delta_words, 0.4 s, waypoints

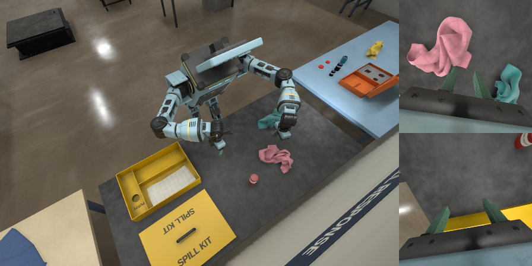R 45 967 499, 0 100 1, 51 1 -86, 77. L 452 1041 593, 0 100 0, -25 0 97, 37. Base. Camera 1973, -5 85 53, 100 6 0

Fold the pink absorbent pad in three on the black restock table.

R right 6 up 1 tipaway 0 L right 16 down 1 near 2 cw 1 B500500500
